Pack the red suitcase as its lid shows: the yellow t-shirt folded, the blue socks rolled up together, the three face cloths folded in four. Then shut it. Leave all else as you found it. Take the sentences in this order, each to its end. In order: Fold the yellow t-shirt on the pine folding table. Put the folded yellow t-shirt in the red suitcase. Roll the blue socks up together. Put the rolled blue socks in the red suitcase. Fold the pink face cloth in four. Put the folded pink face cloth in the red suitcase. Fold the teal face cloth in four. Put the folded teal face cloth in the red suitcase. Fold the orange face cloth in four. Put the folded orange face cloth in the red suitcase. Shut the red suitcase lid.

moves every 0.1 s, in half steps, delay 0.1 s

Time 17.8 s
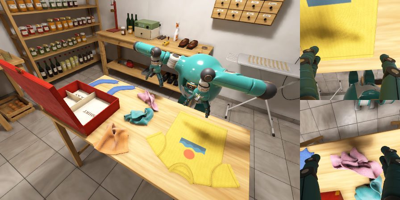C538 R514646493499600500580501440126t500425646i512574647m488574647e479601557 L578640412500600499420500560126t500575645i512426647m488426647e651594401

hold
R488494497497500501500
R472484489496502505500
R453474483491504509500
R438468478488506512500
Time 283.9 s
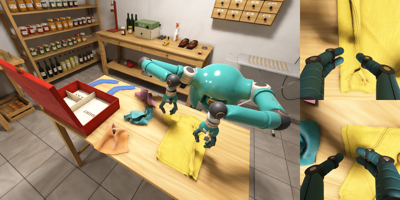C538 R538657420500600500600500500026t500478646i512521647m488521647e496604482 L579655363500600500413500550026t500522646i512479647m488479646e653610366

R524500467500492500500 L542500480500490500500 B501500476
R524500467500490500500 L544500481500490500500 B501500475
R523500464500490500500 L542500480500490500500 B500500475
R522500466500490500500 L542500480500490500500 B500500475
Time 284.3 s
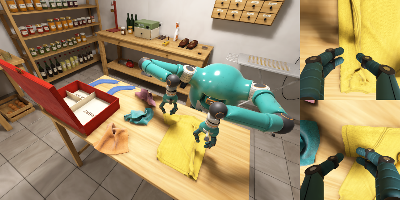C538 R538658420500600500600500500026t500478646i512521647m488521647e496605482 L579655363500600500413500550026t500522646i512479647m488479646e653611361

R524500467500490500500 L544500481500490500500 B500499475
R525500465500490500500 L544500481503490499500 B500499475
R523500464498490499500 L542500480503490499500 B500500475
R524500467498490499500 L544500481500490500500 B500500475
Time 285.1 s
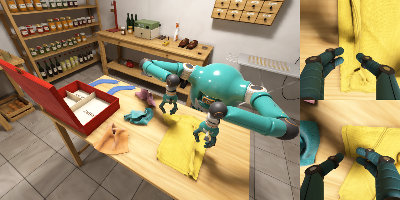C538 R538658420501600500600499500026t500478646i512521647m488521647e498607483 L579655363500600500413500549026t500522646i512479647m488479646e652611353

R521500468499490502500e511492463 L540500481500490500500 B500500477
R522498471500490500500e511496461 L538500485500490500500 B500500478
R521500470500492500500 L536500484501492498500 B500500478
R520502472500492500500 L536500484501492498500 B500500479
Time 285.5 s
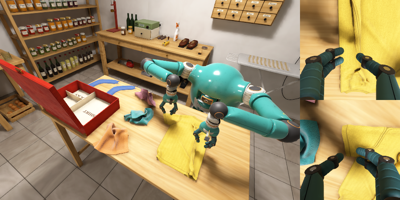C538 R538658420500600500600500500026t500478646i512521647m488521647e501607484 L579655363500600500413500550026t500522646i512479647m488479646e651611350

R520500472500492500500 L536500484500492500500 B500500479
R519500474500492500500 L535500486500492500500 B500500480
R518500475500492500500 L534500485500492500500 B500500481
R517500477500492500500 L529500485500492500500 B500500483
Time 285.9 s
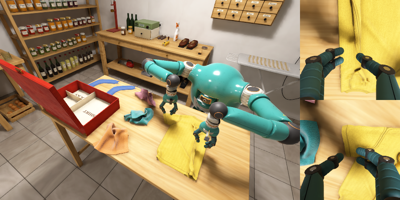C538 R538658420500600500600500500026t500478646i512521647m488521647e502608485 L579655363500600500413500550026t500522646i512479647m488479646e651611348

R515500476500494500500 L528500487500494500500 B500500484
R515500478500494500500 L527500488500494500500 B501500485
R514500480500494500500 L525500489500494500500 B501500485
R511500481500494500500 L522500490501494498500 B500500486
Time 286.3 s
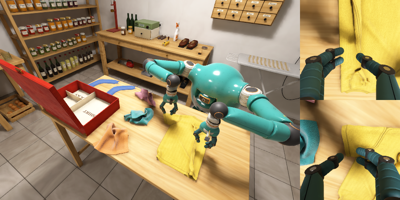C538 R538658420500600500600500500026t500478646i512521647m488521647e504608485 L579655363500600500413500550026t500522646i512479647m488479646e651611346

R512500484 L522500490501494498500 B500500488
R510500487498496499500 L519500491500496500500 B500500489
R509500486 L518500491 B500500490
R508500488500496500500 L514500493500498500500 B500500491
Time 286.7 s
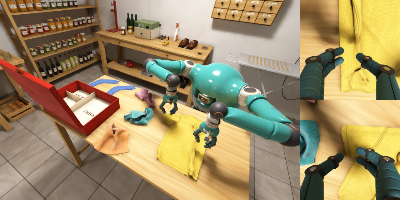C538 R538658420501600500600499500026t500478646i512521647m488521647e505608486 L579655363500600500413500550026t500522646i512479647m488479646e651611345

R507500490 L511500494500496500500 B500500493
R506500492500498500500 L509500495 B500500495
R504500495500498500500 L508500497500498500500 B500500496
R502500496 L505500498 B500500497
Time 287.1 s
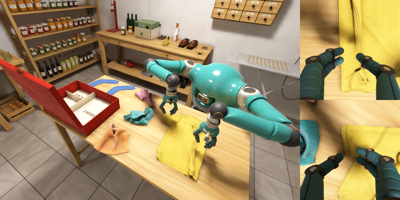C538 R538658420501600500600499500026t500478646i512521647m488521647e506608487 L579655363500600500413500550026t500522646i512479647m488479646e651610345

R501500498
hold
hold
L480500500
R500500500500498500500 L460500501497500501500
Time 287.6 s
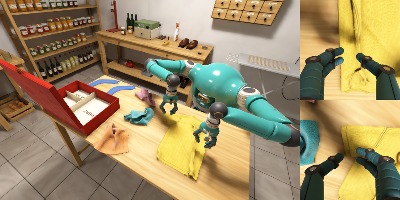C538 R538657420500600500600500500026t500478646i512521647m488521647e506608487 L579655363500600500413500550026t500522646i512479647m488479646e651610344

R499502502 L440502501
R499504502500498500500 L432502499497500501500
R501506503500498500500 L428504498495500502500
R501506503500498500500 L428502498
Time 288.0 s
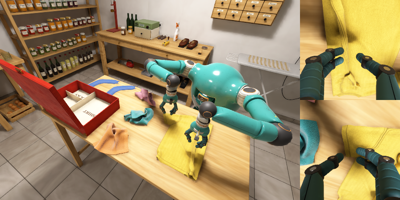C538 R538658420500600500600500502026t500478646i512521647m488521647e506609487 L566655363500600499413500550026t500522646i512479647m488479646e639612346

R501508503500498500500 L430504498496500503500
R501510503501496498500 L433506497496498503500
R502510505 L435506496495500502500
R502510505500498500500 L438506495495500502500
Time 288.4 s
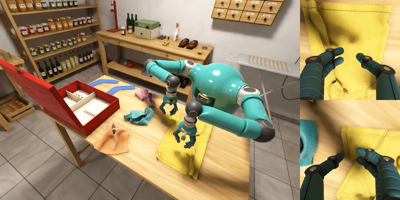C538 R539660421501600501600499504026t500478646i512521647m488521647e506610487 L550656362498600495413501549026t500522646i512479647m488479646e623613351

R502512505498498499500 L439506494495500502500
R504514506498498499500 L441508495
R503514508500498500500 L441510495496500503500
R503514508 L443512494496500503500
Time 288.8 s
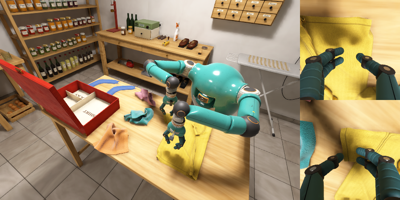C538 R539663422501600500600499506026t500478646i512521647m488521647e505612489 L537658361498600493413501549026t500522646i512479647m488479646e611613358

R506520511500498500500 L447522491
R506524516 L451534492
R504524515 L460536492
R502518510 L472528494
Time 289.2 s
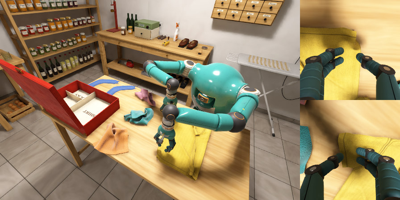C538 R540667425501600500600499507026t500478646i512521647m488521647e504613490 L527663359497600492413502549026t500522646i512479647m488479646e604615363

R502508505 L486516496
hold
hold
hold
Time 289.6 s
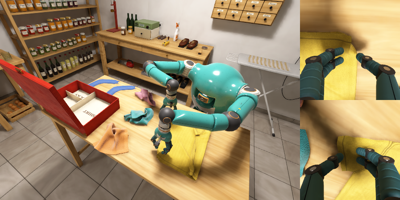C538 R540669426501600500600499506026t500478646i512521647m488521647e504615491 L524666359497600492413501549026t500522646i512479647m488479646e600617366

R500504500 L500502500
R500506500 L497506501
R500508500 L497510501
R500510500 L498510499
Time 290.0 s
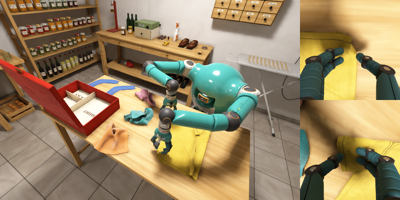C538 R540669426501600500600499506026t500478646i512521647m488521647e504615491 L524667359497600492413501549026t500522646i512479647m488479646e600617366

R500510500 L498512499
R500510500 L496512498
R500508500 L498510499
R500506500 L498506499
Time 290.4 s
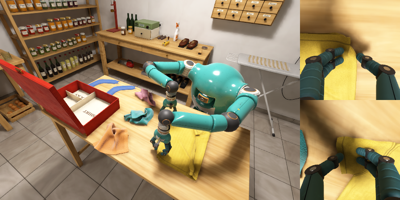C538 R540672426501600500600499507026t500478646i512521647m488521647e504616491 L524670358497600492413501549026t500522646i512479647m488479646e600618367

hold
L499502502
hold
hold
